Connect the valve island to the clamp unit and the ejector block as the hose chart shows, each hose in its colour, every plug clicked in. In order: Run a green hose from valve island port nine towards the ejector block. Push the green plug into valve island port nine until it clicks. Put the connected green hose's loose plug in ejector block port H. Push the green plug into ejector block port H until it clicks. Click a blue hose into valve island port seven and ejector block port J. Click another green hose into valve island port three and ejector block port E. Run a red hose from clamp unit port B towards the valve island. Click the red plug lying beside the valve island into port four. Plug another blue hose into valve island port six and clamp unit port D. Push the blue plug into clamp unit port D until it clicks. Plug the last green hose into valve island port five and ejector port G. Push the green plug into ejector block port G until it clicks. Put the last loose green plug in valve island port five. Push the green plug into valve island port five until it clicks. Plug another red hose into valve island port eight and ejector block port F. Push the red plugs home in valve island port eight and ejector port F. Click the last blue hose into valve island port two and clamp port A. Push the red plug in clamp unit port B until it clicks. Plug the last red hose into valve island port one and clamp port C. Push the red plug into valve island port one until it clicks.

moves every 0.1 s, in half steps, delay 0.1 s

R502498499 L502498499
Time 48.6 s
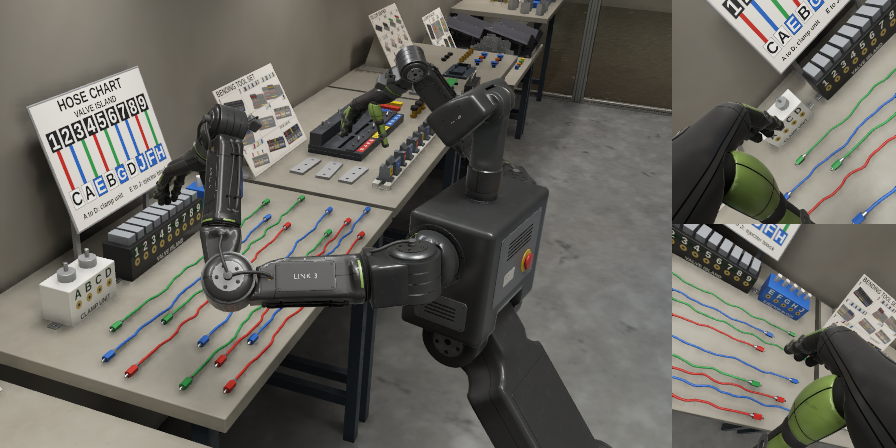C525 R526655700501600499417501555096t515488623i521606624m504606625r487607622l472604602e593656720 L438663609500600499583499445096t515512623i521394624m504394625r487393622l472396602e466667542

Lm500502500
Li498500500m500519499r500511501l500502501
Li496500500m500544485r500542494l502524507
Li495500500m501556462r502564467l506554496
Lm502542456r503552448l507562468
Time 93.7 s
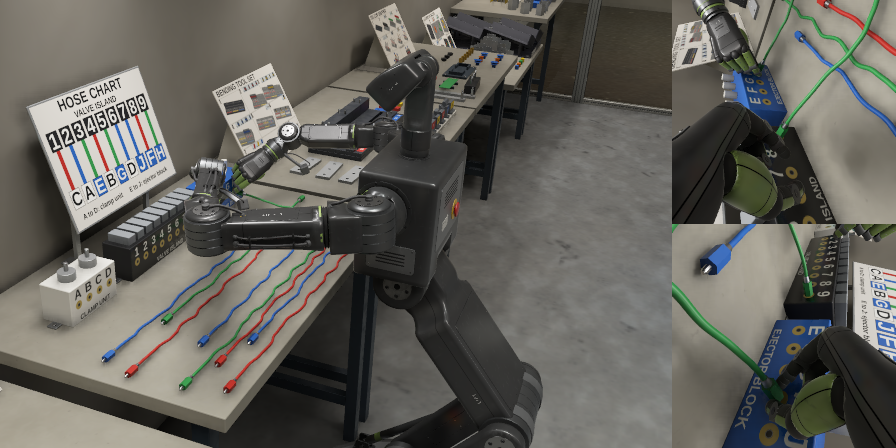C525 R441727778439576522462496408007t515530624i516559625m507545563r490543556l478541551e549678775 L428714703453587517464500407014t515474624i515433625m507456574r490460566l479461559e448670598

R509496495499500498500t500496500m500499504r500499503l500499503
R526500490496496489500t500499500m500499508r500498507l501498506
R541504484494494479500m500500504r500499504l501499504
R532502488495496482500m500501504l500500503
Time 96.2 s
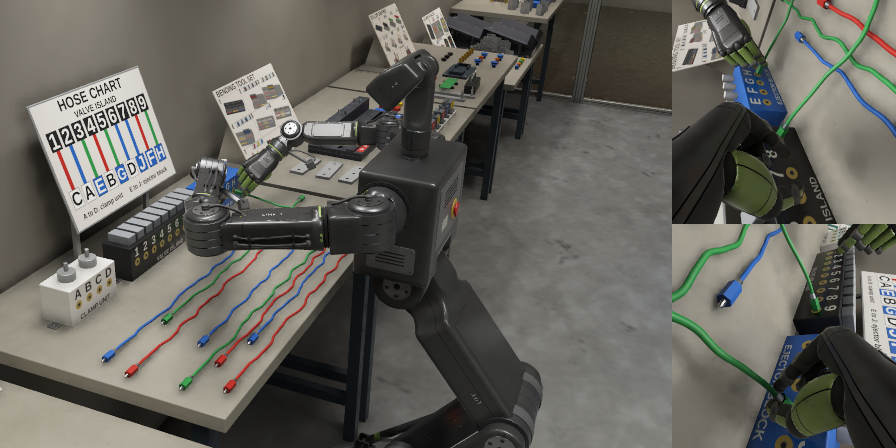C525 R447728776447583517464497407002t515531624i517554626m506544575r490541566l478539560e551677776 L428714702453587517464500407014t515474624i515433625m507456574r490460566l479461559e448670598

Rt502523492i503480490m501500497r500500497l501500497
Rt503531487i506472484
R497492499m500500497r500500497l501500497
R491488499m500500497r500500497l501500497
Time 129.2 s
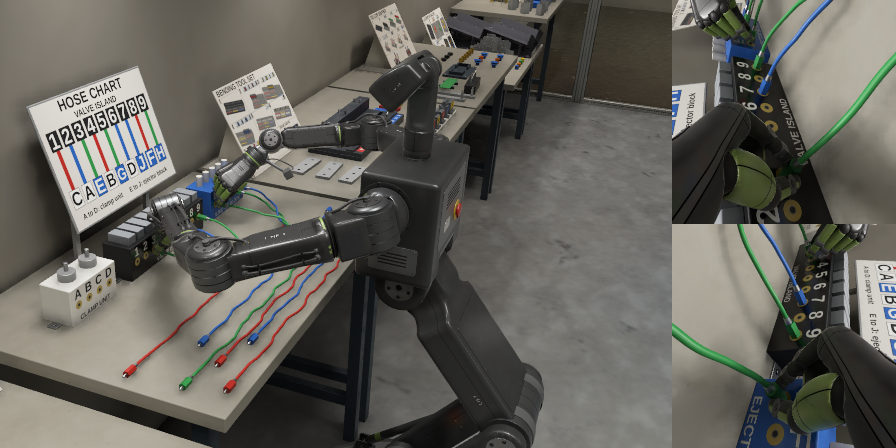C525 R432726753452586520453495412001t513535624i517557625m506545562r490543556l478542551e537675771 L405726681452585519469504405001t514466625i517444625m507455562r490457556l478458551e451681584

R481498512 L473498502
R481500512t505531486 L475498501
R481504512 L477500500
L477502502
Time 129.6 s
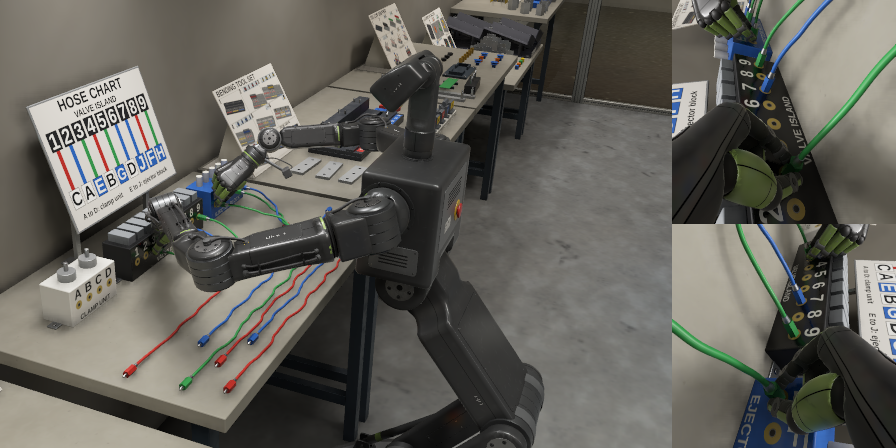C525 R432726753452586520453495412001t515535625i517557625m506545562r490543556l478542551e536675771 L404726681451585520469504405001t517465624i517443625m507455562r490457556l478458551e451682585

R485502510 L479500502
R488500509 L483498500
R499500503 L490498497
R508500499 L500498494
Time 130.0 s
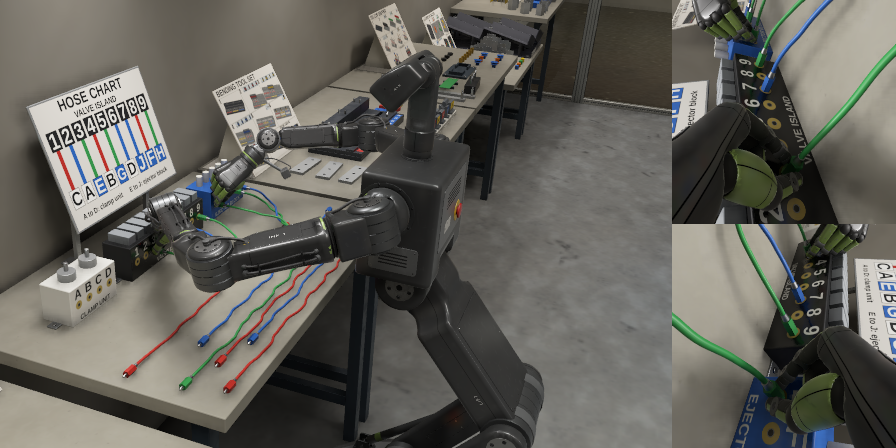C525 R431726753452585520453494412001t516535625i516557625m506545562r490543556l478542551e537675771 L404726681451585520469504405001t517465624i517443625m507455562r490457556l478458551e451682584

R511500496 L504498494
R512498493 L506496493
hold
hold
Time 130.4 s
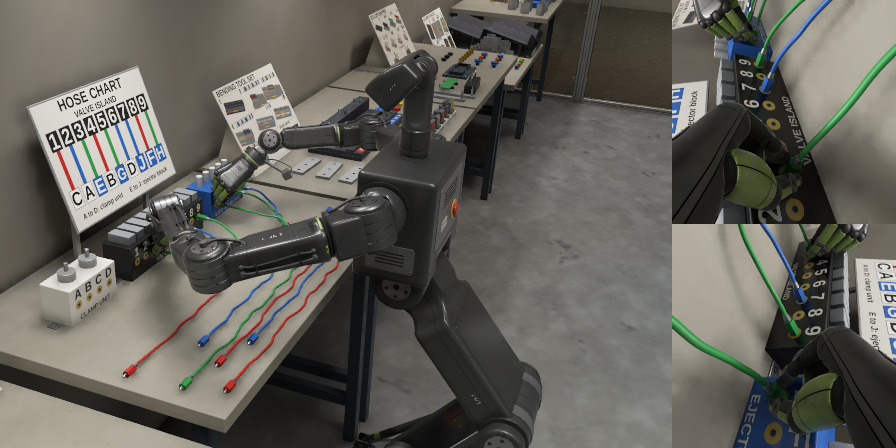C525 R432726753451585521453494412001t513535624i516557625m506545562r490543556l478542551e539675772 L404726681451585519470504405001t515465624i516442625m507455562r490457556l478458551e451681582

Lt504473489i505526488
R509496495t508531486 Lt503477491i504522490
Rt506524491i504478491 L503496497t502481493i503518493
R505496496t502508498i501492498 Lt501494498i501507498
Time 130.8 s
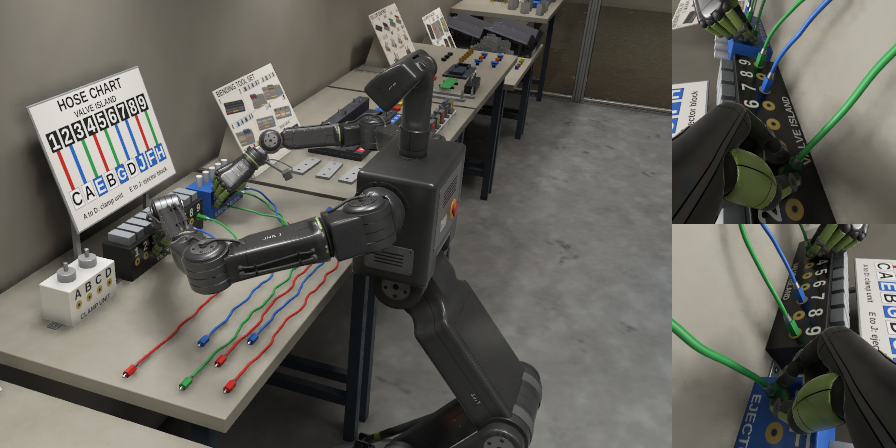C525 R432726753451585521453494412001t512535624i516557625m506545562r490543556l478542551e539675772 L404726681450585520470504405001t515465624i516442625m507455562r490457556l478458551e451681582

R503498497t500499500i500501500 L501496497t500501500i500499500
R503498497t500496500i500502499 Lt500503500i500497500
R503496497t500495500i500504499 L504494499t500505500i500496499
R505484496t502493500i499506500m500499505r500498504l500498504 L506484498t500507500i499494499m500501505r500502504l500502504
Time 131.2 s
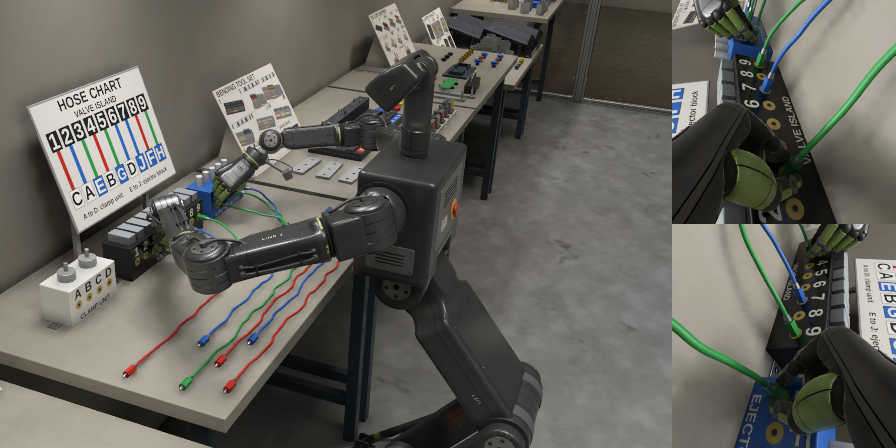C525 R432726753452585521453495412005t512533624i516560625m506545562r490543556l478542551e539675772 L404726681450585519470504405005t515467624i516439626m507455562r490457556l478458551e452681582

R507470495t502495500i499506500m500499504r500499504l500499503e506478504 L506470493t500505500i499496500m500502507r500501504l500501503
R513460495501508502500t502498500i499503500m500499508r500498507l501498506e512470508 L509456479500494500500t500502500m500501504r500502507l501502506
R519456493503516501500m500500505l501499503 L509450462499486503500m500500506
R524468491504524500500m500500503r500500504l500500502 L504466443499476503500m500500505r500500504l500500503
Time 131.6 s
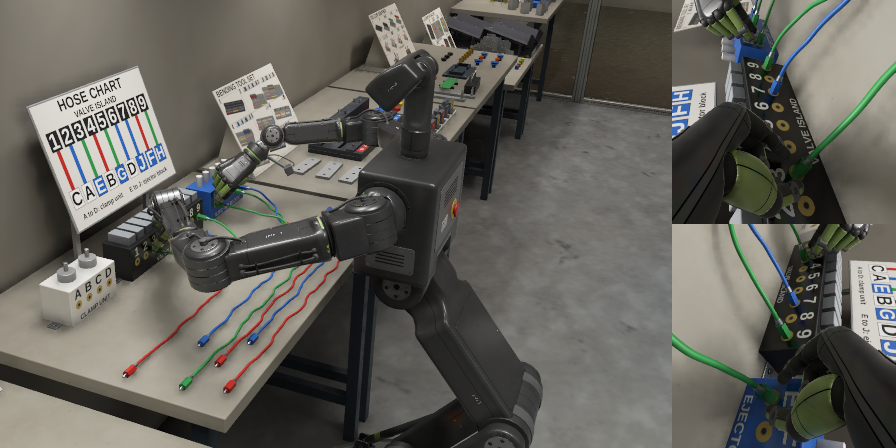C525 R434720753452585523450495414012t514527624i515566625m507543569r490541562l478540555e542669774 L405719678450584518473504404012t515472624i515434626m507456568r490459561l478460555e452677577

R524480491505530502500t501500500m500500502r500500502l500500502 L498488428499468503500m500500505r500500502l500500502
R522492491503534503500m500500502r500500502l501499502 L495500420500464504500r500500502l500500502
R520496490503534503500l501499503 L493500421500464504500t500501500i500499500m500500502
R521500492503534503500m500500502r500500501 L493500421500464504500r500500502
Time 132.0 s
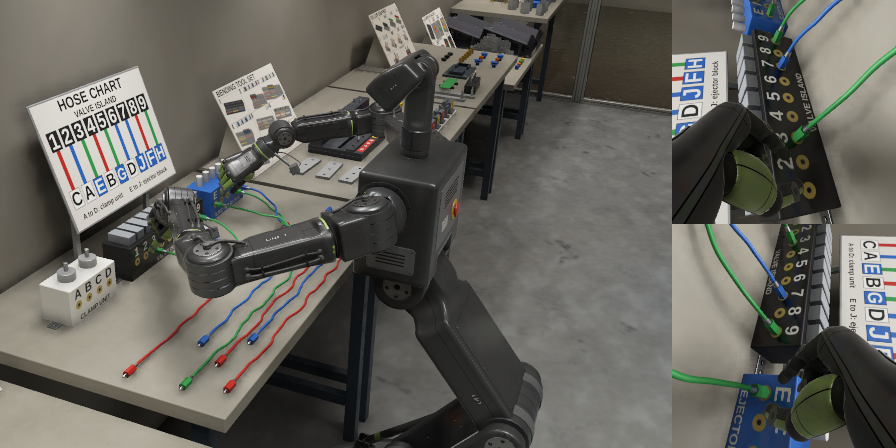C525 R439717752457583535432496427012t515528624i515566625m507543571r490541565l479539558e546665776 L405717663444583505496503400011t515472624i515434626m507456573r490459565l478461559e456676565

R521498492503534503500m500500502r500500501 L494500423500466504500e521496455
R521498494503534503500 L494498423500466504500
R521500494505536502500t500499500i500501500m499500502 L493498421498464505500
R521500494505536502500 L493500421497464503500r500501500
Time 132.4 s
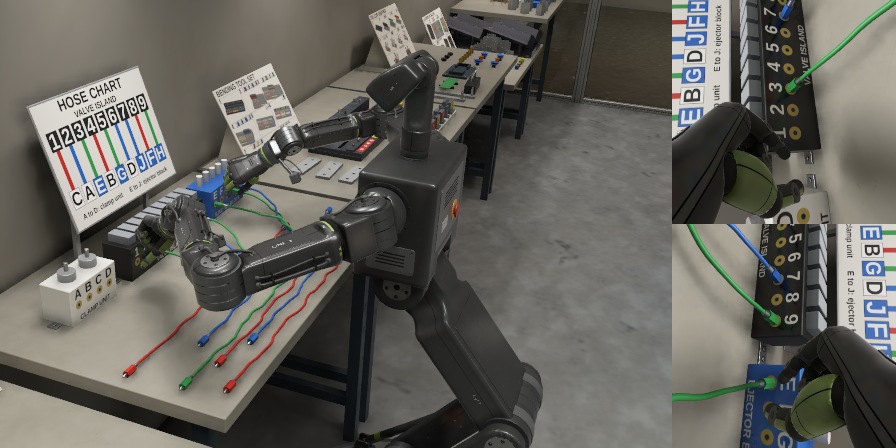C525 R444717751466581547416497446012t515528624i515566625m507543573r490540566l479539560e546668776 L403717645442581490521503402013t515473624i515433626m507457574r490459566l478461559e461676555

R521502492503534503500 L492502422499464503500
R519504495503534503500e481504495 L492504422500464504500
R521506494505534502500 L493506419498464505500t500501500
R521506494505534502500 L493504419498466505500
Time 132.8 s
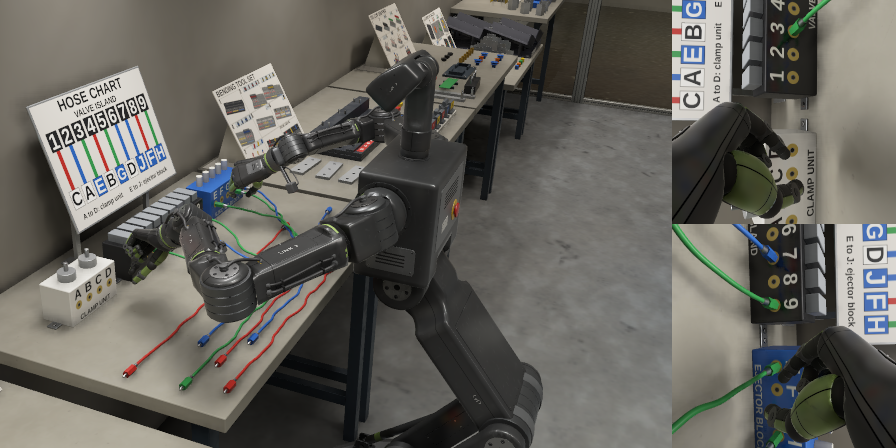C525 R448718750478579557405497469013t515527625i515567625m506543575r490540566l479539560e543669774 L401718628445579474547503412013t515473624i515433626m507457574r490460566l478461559e466676547

R521508494504534500500 L493508419500466504500
R521508494505534502500 L493510419500464504500
R522512496503534503500 L492514417497464503500
R522516496503534503500 L491514416497464503500
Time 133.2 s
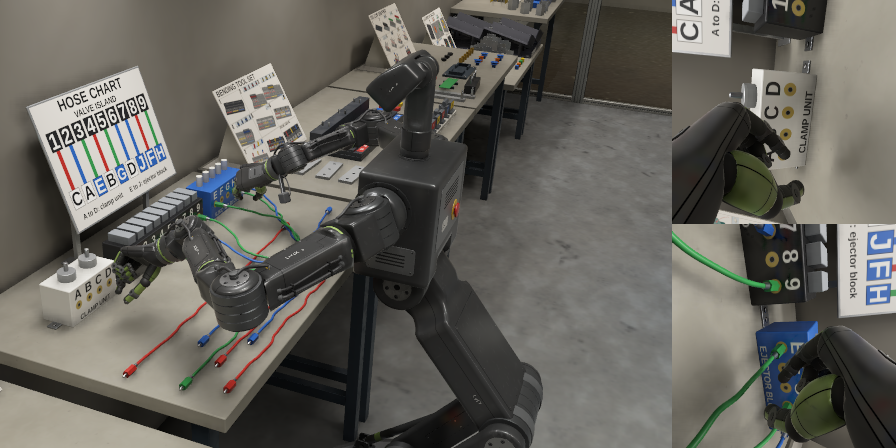C525 R453720749492577563400496493013t515527625i515567625m506543575r490540566l479539560e537673772 L399720610451577459568505427014t515474624i515433626m507457574r490460566l478461559e471676542

R522516496505532502500 L490514418498466505500e515492484
R522516496504532500500 L489516416498464505500
R522516496504534500500 L491516416500466504500
R518514497505530502500 L493514426500470504500
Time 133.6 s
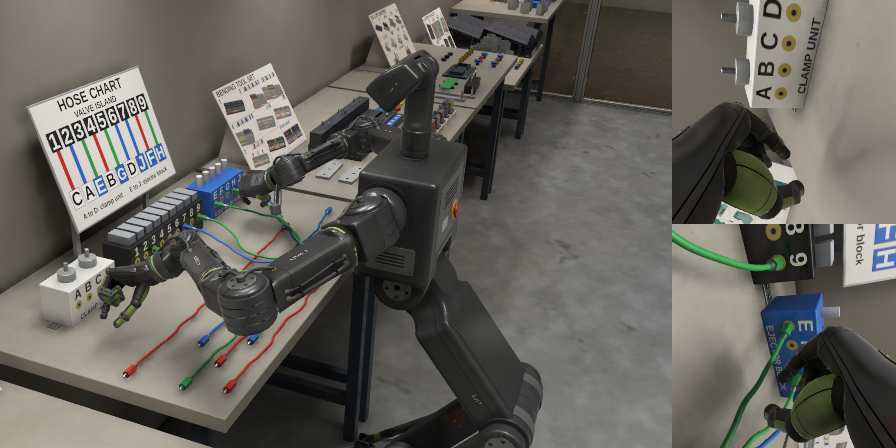C525 R458724749507575565402494518013t515527625i515567625m506543575r490540566l479539560e530677768 L397723591461575447585506447014t515474624i515433626m507457574r490460566l478461559e475675538

R516514498503524501500 L494512438499474503500
R513510499503518501500 L495508455499480503500
R511506500503512501500 L499504470499486503500
L501498487
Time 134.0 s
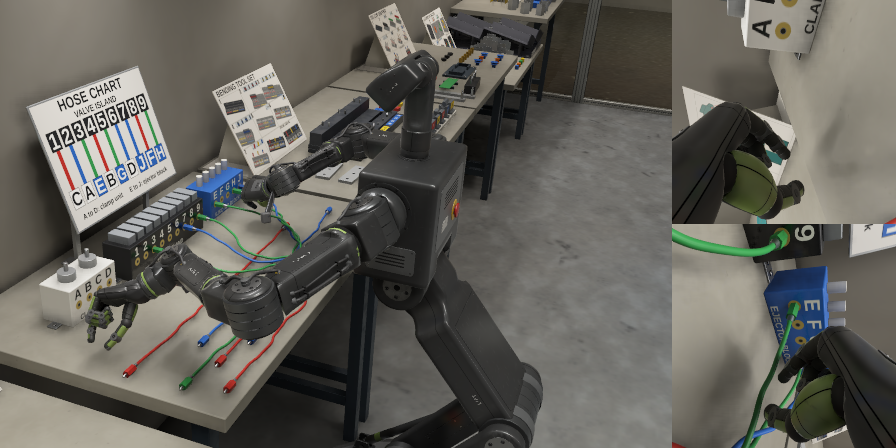C525 R461727748517574565406492533013t515527625i515567625m506543575r490540566l479539560e526680765 L396726578469574441592508462014t515474624i515433626m507457574r490460566l478461559e477676537

R504498500500502500500
R503498501
L503498501
hold
hold
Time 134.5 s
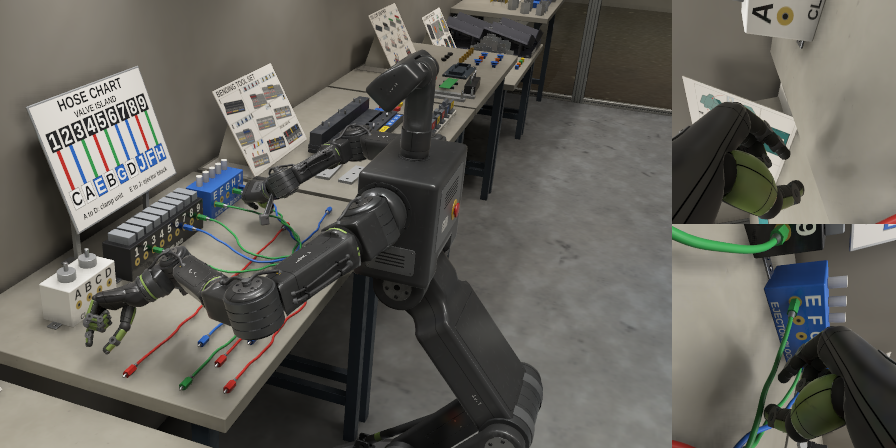C525 R461727748518574565407492535013t515527625i515567625m506543575r490540566l479539560e526680765 L396726577470574440593508464014t515474624i515433626m507457574r490460566l478461559e477675536

Re498492501
R503498503 L503496503
hold
hold
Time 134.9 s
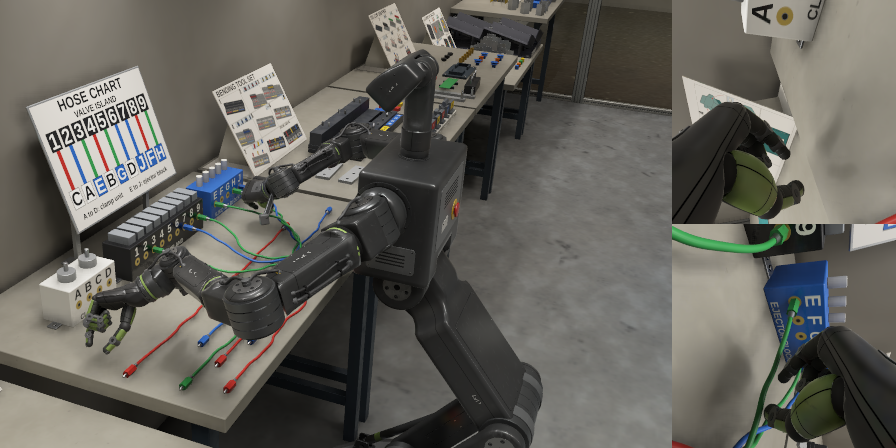C525 R462727748518574565407492535013t515527625i515567625m506543575r490540566l479539560e526679765 L396726577470574440593508464014t515474624i515433626m507457574r490460566l478461559e477675537

hold
B499500500
B490500500
R503498501 B476500500
B463500500
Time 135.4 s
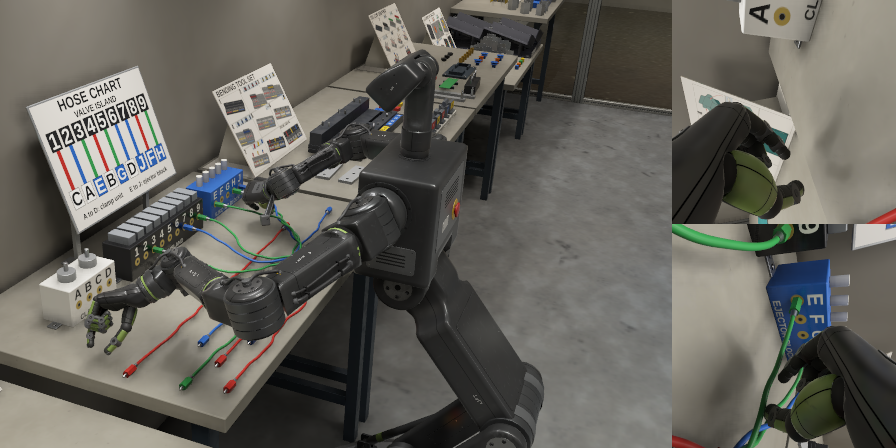C525 R464728747519574565407493535013t515527624i515567625m506543575r490540566l479539560e530679764 L399727576470574440593507464014t515474624i515433626m507457574r490460566l478461559e481675535

B460500500
B468500500
B484500500
hold
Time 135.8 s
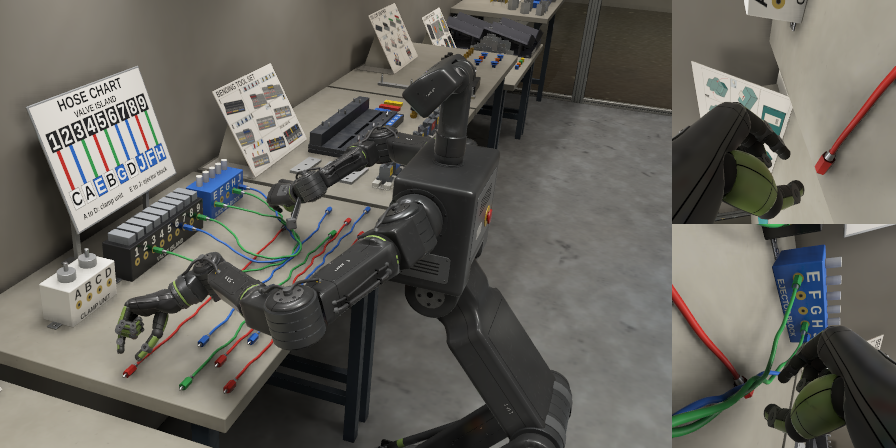C525 R480725741517574565407491535013t515527624i515567625m506543575r490540566l479539560e543679759 L415725570469574440593509464014t515474624i515433626m507457574r490460566l478461559e493675530

hold
hold
hold
hold
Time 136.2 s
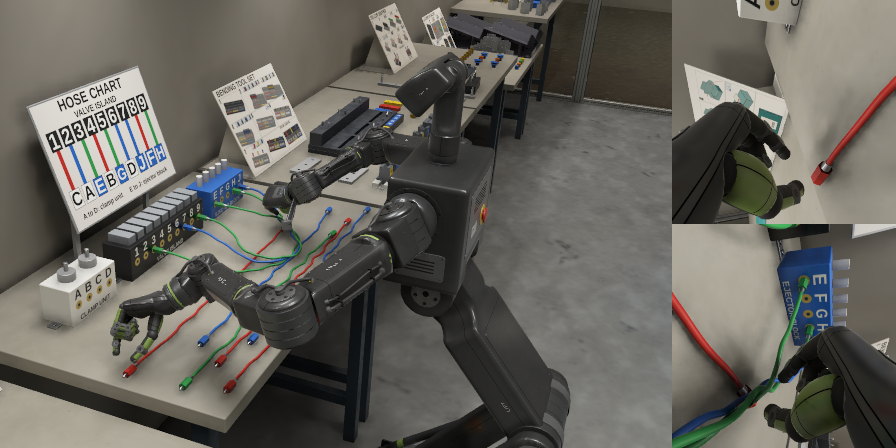C525 R477727742518574565407493535013t515527624i515567625m506543575r490540566l479539560e542679759 L411727572470574440593508464014t515474624i515433626m507457574r490460566l478461559e493675530

hold
hold
hold
hold
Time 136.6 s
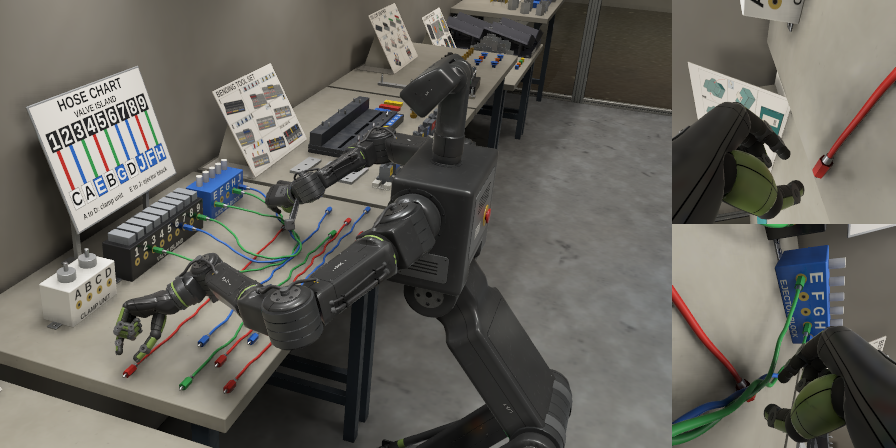C525 R478727742518574565407492535013t515527624i515567625m506543575r490540566l479539560e542679759 L412726571470574440593508464014t515474624i515433626m507457574r490460566l478461559e493675530

hold
Lt500503501i500495501
Lt500514502i499483502
Lt500527501i499470500
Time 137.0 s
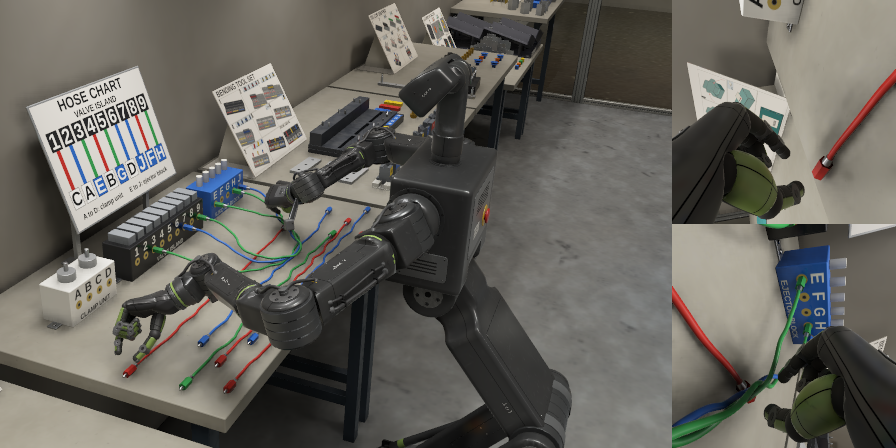C525 R478727742518574565407492535013t515527624i515567625m506543575r490540566l479539560e542679759 L412726571470574440593508464021t515478625i515427627m507457575r490460566l478461559e493675530

Lt500533498i500468497
Lt500526497i501478496
hold
hold
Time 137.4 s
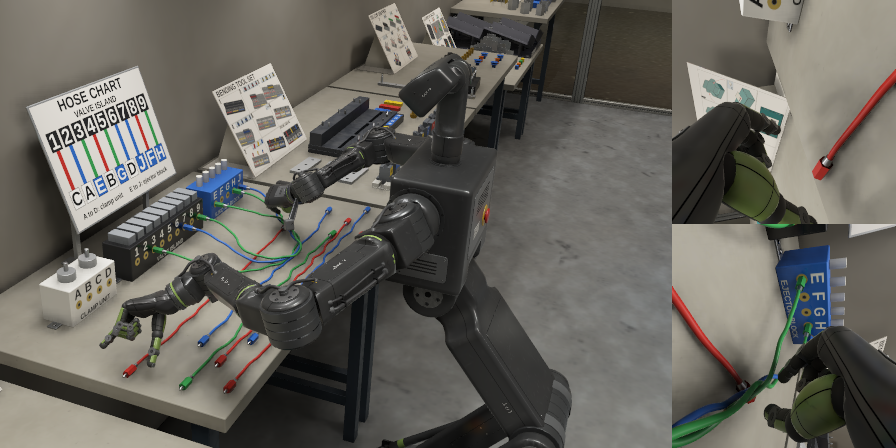C525 R478727742518574565407492535013t515527624i515567625m506543575r490540566l479539560e542679759 L412726571470574440593508464069t515511623i515395624m507457575r490460566l478461559e493675530

hold
Lt500492501i500504501
L502500499t500484501i500511502
Lt500484498i500512501
L503500501499500498500t500488493i500513495
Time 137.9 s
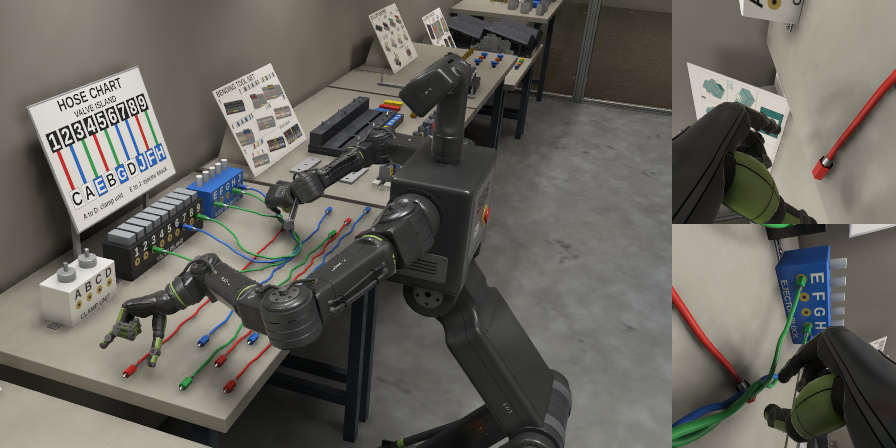C525 R478727742518574565407492535013t515527624i515567625m506543575r490540566l479539560e542679759 L412727571470574440593508464056t515501624i515402626m507457575r490460566l478461559e493675530

L503500501t501488486i500511491
L503502501497500499500t501490485i501513483
L502502499t501488489i501511487
L502502499499502498500t501488495i501510492
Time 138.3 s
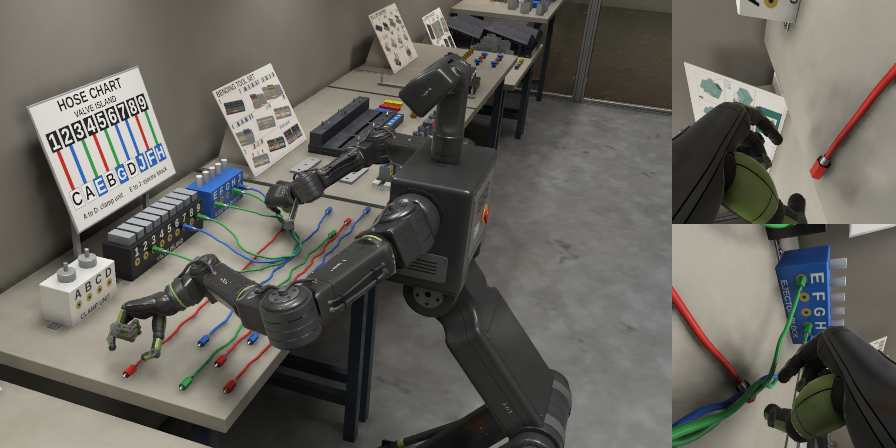C525 R478727742518574565407492535013t515527624i515567625m506543575r490540566l479539560e542679759 L412727571471574439593507464032t516486610i516420612m507457575r490460566l478461559e493676531

L502502499499502498500i501510498
L503504501499500498500t500497499i500506499
L503504501499500498500i501505500
L502504499497500497500
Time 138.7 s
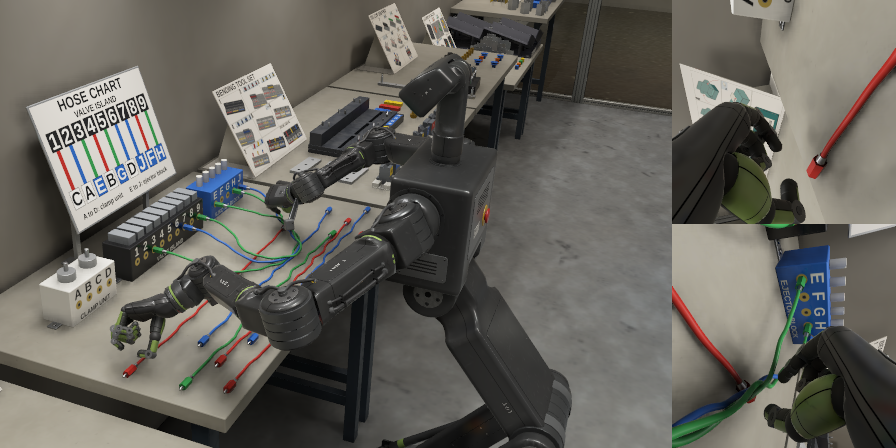C525 R478727742518574565407492535013t515527624i515567625m506543575r490540566l479539560e542679759 L412729571471574439593505463017t517476607i517430608m507457575r490460566l478461559e492676531

L502504499
L503504501i500502499
L502504499499500498500t501495499i501506498m500500498r500499498l501500499
L502504499t500499500i500502499m499500500r500499500l501500500
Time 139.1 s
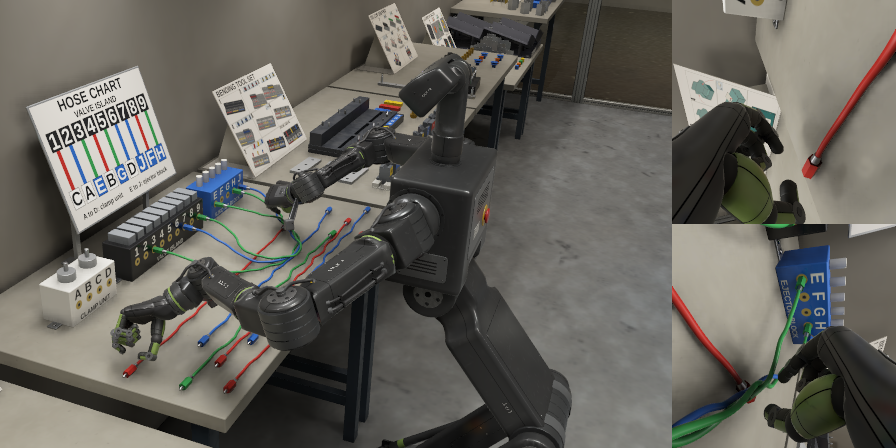C525 R478727742518574565407492535013t515527624i515567625m506543575r490540566l479539560e542679759 L412730571473573438593503463017t516477606i517433607m507457574r490460566l478461559e492677531

L502502499499502498500t501494498i501505498m500500498r500500498l500500499
L503502501t500500501i499496501m500500501r500500501l500500501
L502500499497500499500
L503502501
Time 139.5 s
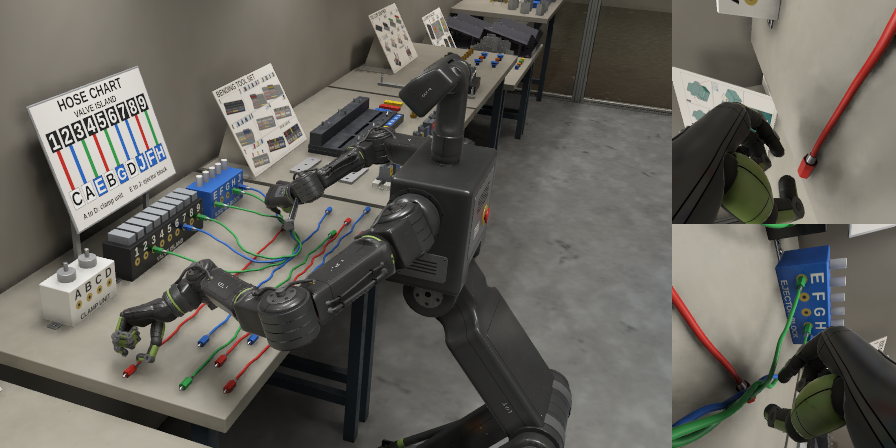C525 R478727742518574565407492535013t515527624i515567625m506543575r490540566l479539560e542679759 L412731570473573438592502462011t517473606i518435607m506457573r490460565l479461559e492677532

hold
L503500501499500498500
hold
L502498499
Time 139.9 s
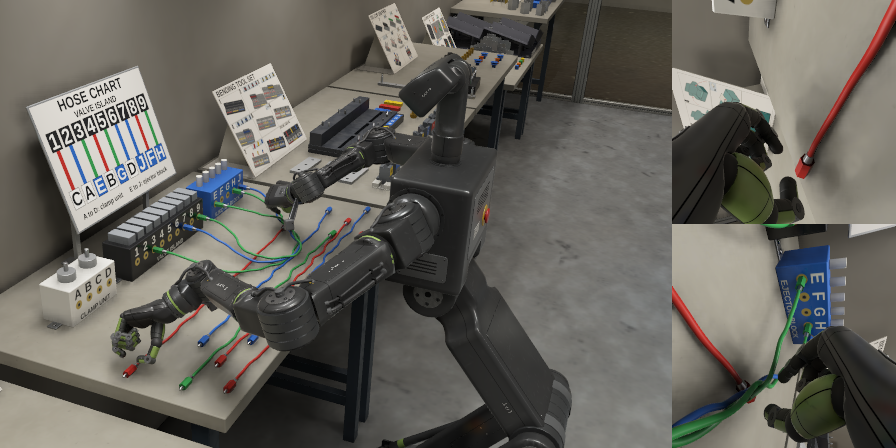C525 R478727742518574565407492535013t515527624i515567625m506543575r490540566l479539560e542679759 L412732570474573437593500462014t517474607i517432608m506457574r490460566l479461559e492677532

hold
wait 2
L503506501t500498499i500502499
L501516502t501496499i501504499m500500498r500500498l500500498
L501524502t500499500i500501500m499500500r500501500l500501500
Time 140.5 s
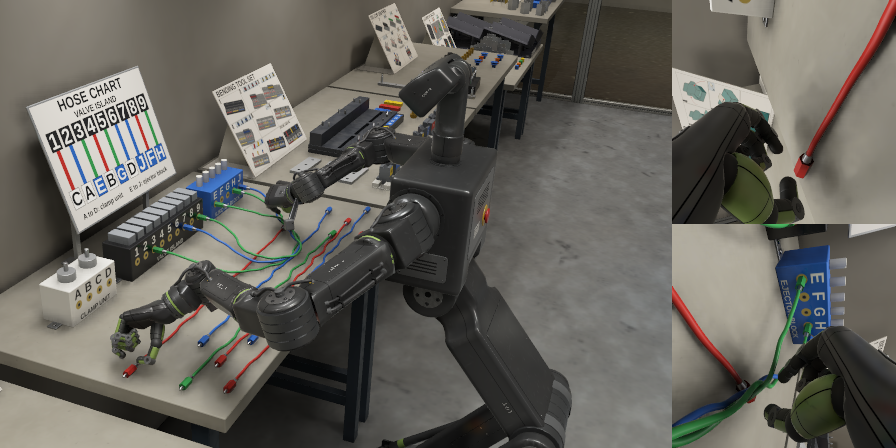C525 R478727742518574565407492535013t515527624i515567625m506543575r490540566l479539560e542679759 L412733570474573437593500462013t517473606i517433607m506457574r490460566l479461559e491678532

L503524501i500499501
L503520501m500500501r500500501l500500501
L503514501t500501500
L503506501
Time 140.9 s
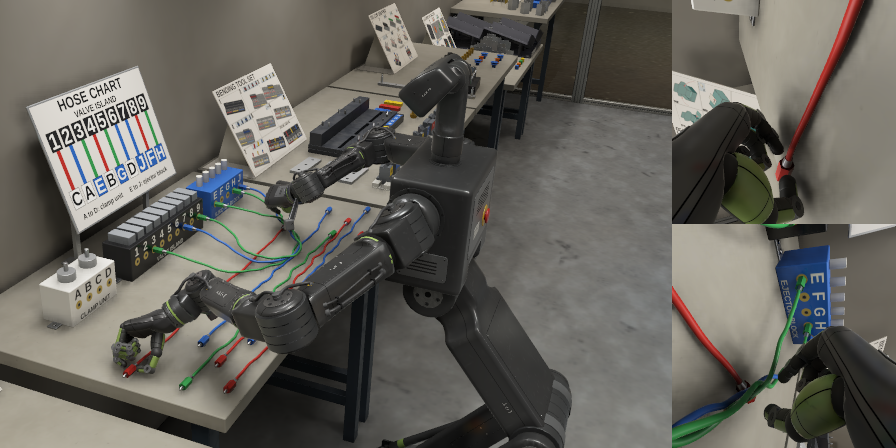C525 R478727742518574565407492535013t515527624i515567625m506543575r490540566l479539560e542679759 L412738570474573437593500462012t517473606i518433608m506457574r490460566l478461559e491679533

hold
hold
Lt501496500i500505500
hold
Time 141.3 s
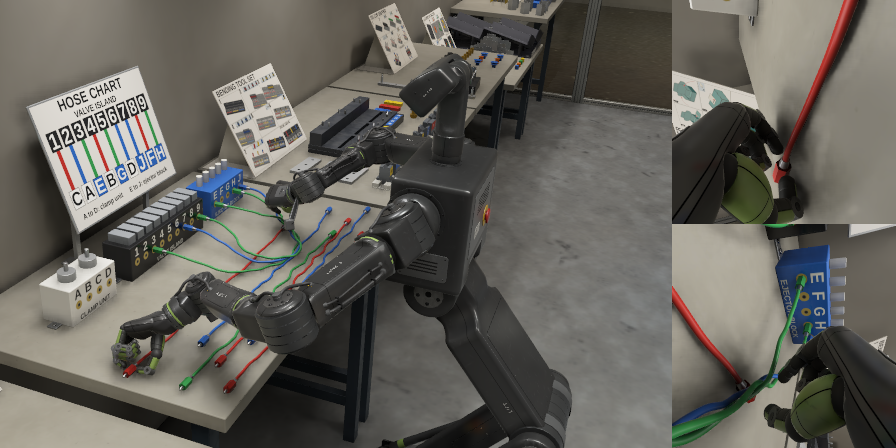C525 R478727742518574565407492535013t515527624i515567625m506543575r490540566l479539560e542679759 L412738570474573437593501462012t516472606i517433607m506457574r490460566l478461559e491680533

hold
Lt501497500i501505500
hold
Li501505500
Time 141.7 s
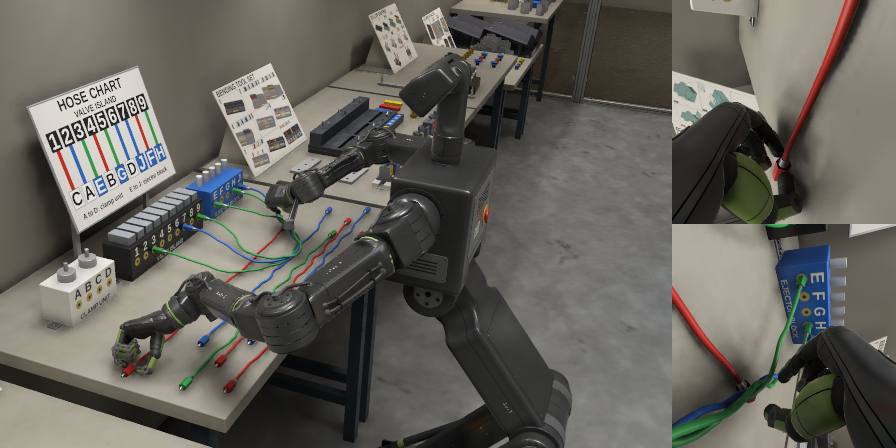C525 R478727742518574565407492535013t515527624i515567625m506543575r490540566l479539560e542679759 L411738570474573437593501462005t517468606i518438607m506457574r490460566l478461559e491680533

Lt500498500i500505500
Lt500502500i500501500
Lt500499499i500502499m500500499r500500499l501500499
Lt501497498i501504498m500500497r500500497l501500497
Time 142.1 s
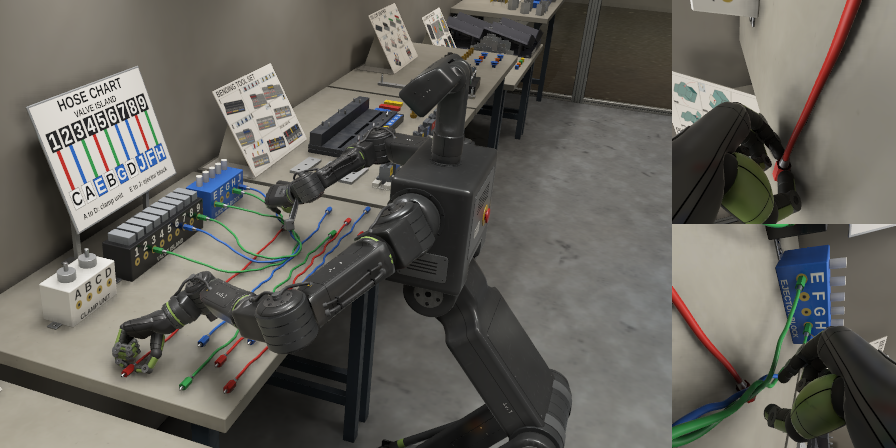C525 R478727742518574565407492535013t515527624i515567625m506543575r490540566l479539560e542679759 L411738570474573437593501462005t517469606i518439607m506457574r490460566l479461559e491680533

Lt501495498
Lt501495498i501506498m500500497r500500497
Lm500500497r500500497l500500498
Lm500500497l500500498
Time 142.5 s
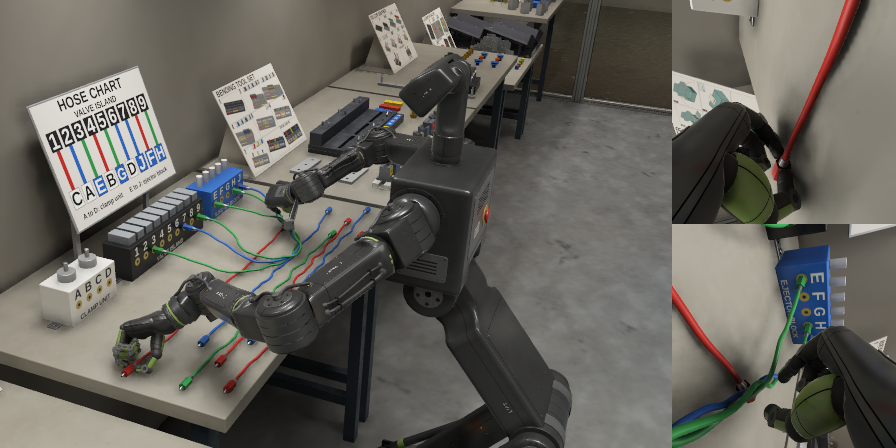C525 R478727742518574565407492535013t515527624i515567625m506543575r490540566l479539560e542679759 L411738570474573437593501462003t517467605i518440607m506456570r490460562l479461556e491680533

Lm500500497r500500497l501499498
R503498501 Lt501494498i501507497m500500497r500500497l501499498
R505498509 L506498504t501493497i501509496m500500497l500499498
R508498516 L508492510t501492497i502509496m500500497r500499497l500500498
R512498521 L510490520m500500497l500500498
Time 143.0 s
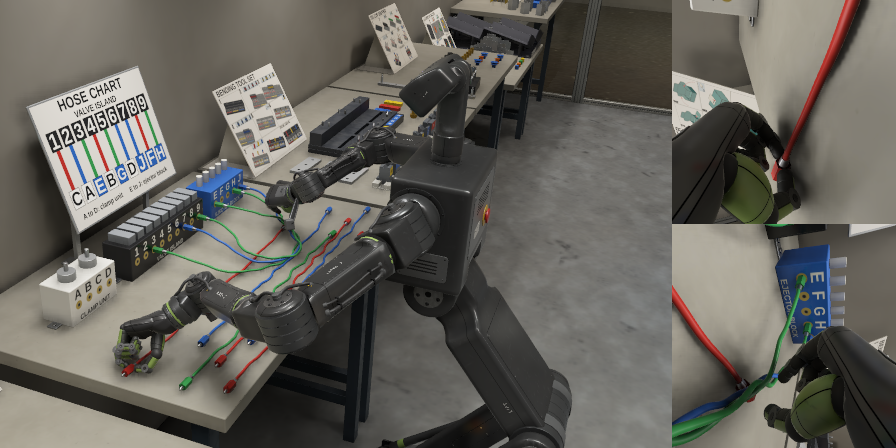C525 R478727743518574565407492535013t515527624i515567625m506543575r490540566l479539560e544679760 L412738571474573437593500462003t517466606i518441607m506456566r491460559l479460553e491680533

R513498523 L513492527t501494498i501506498m500499498l500499498
R514498525 L513494529t500497499i500504499r499499499
R514498525 L514496531
R511498524 L513498529r499498500
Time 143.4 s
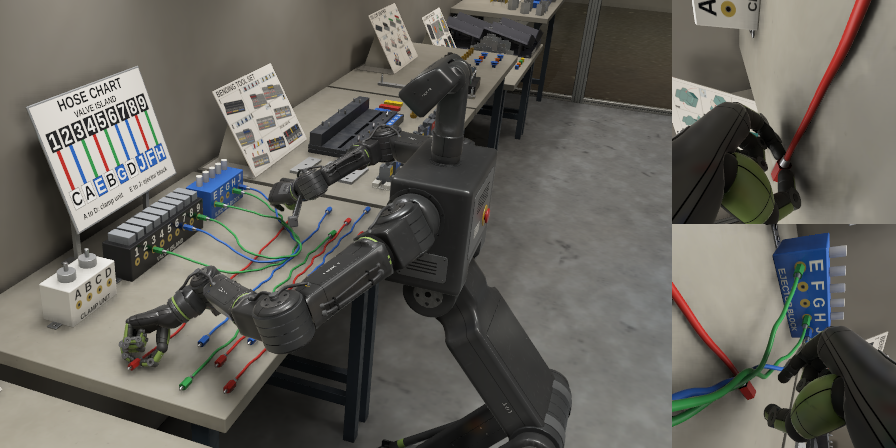C525 R480727748518574565407492535013t515527624i515567625m506543575r490540566l479539560e548678763 L414737576474573437593500462003t518467606i518441608m506456563r490459557l479459551e489681536

R511500524 L513498529
R512500521 L512498525
R511498517 L511498524
L508498514
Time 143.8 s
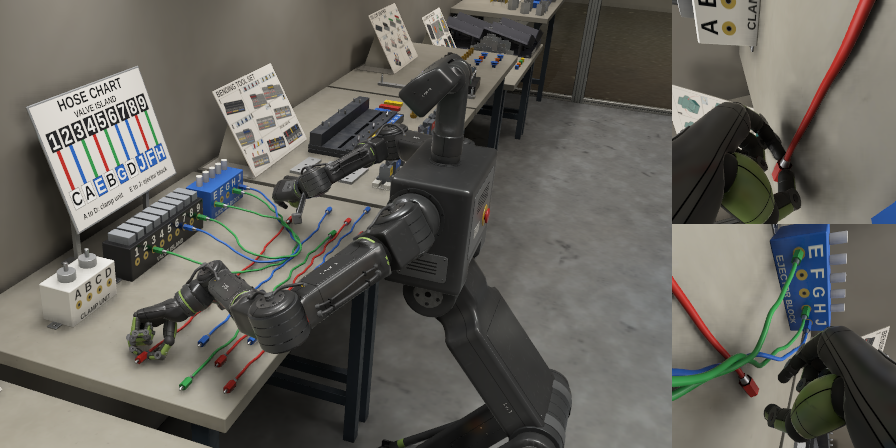C525 R482727753518574565407492535013t515527624i515567625m506543575r490540566l479539560e553678765 L416738582474573437593500462003t518467606i518441608m506456563r490457557l478459551e487683538

R503498503
hold
hold
hold
L502486499
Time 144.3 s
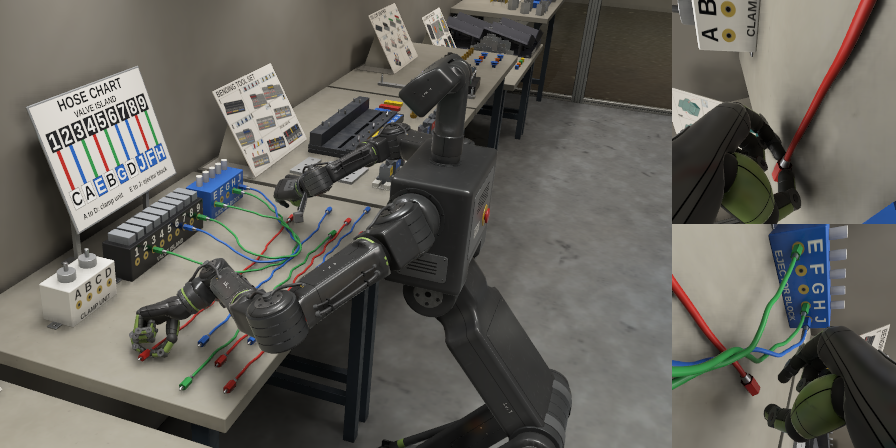C525 R483727754518574565407492535013t515527624i515567625m506543575r490540566l479539560e553678765 L417738583474573437593500462003t518467606i518441608m506456563r490457557l478459551e487683539

L502474499499500498500
L503478501496500491500
L501486502492500484500e482486515
L498494501488500475500e478490521
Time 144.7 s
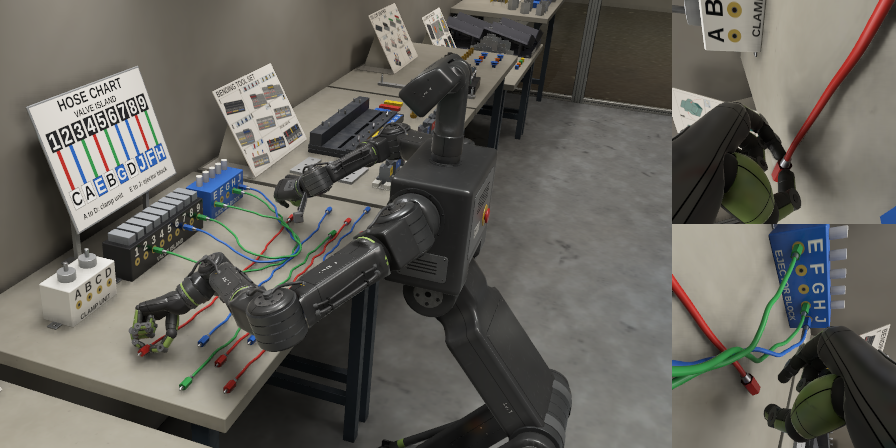C525 R483727754518574565407492535013t515527624i515567625m506543575r490540566l479539560e553678765 L417734583477573436592495462003t518467606i518441608m506456563r490457557l478459551e485681539

L498494501486500469500
L501496502485500467500
L501494502485500467500
L501498502487498466500
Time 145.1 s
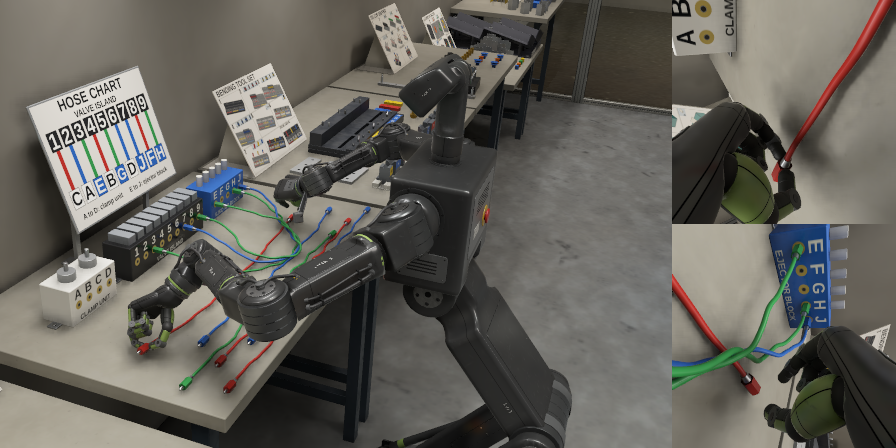C525 R483727754518574565407492535013t515527624i515567625m506543575r490540566l479539560e553678765 L417734583493569428589471464003t518467606i518441608m506456563r490457557l478459551e480680546

L501498502487498466500
L501498502485500465500
L500498500485500467500
L501498502487500471500t500496497
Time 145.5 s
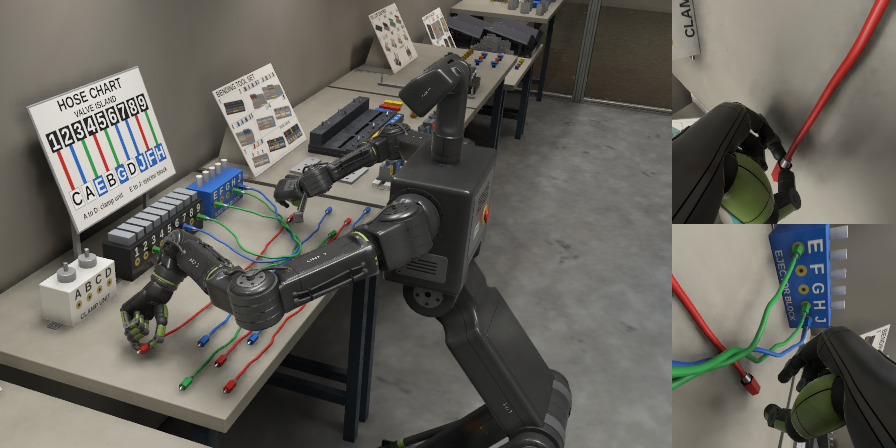C525 R483727754518574565407492535013t515527624i515567625m506543575r490540566l479539560e553678765 L417733583511560421578445469003t518467606i518441608m506456563r490457557l478459551e475680555

L503498501490500474500
L503498501492500479500t500496498l500500501
L502498499493500488500
hold
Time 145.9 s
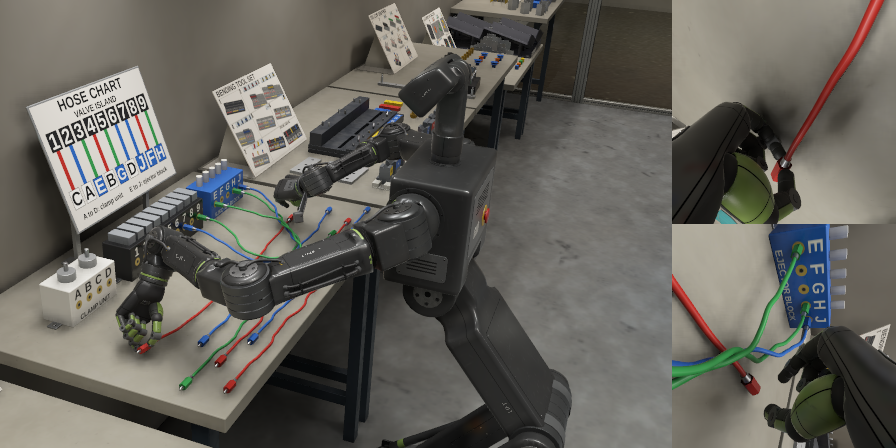C525 R483727754518574565407492535013t515527624i515567625m506543575r490540566l479539560e553678765 L417733583521552417567430474003t518467606i518441608m506456563r490457557l478459551e472680561

L504500499499500498500
Lt500495497i501505497r500500499
L502500499t500494497i501506497l500500499
Lt500492496i501507496
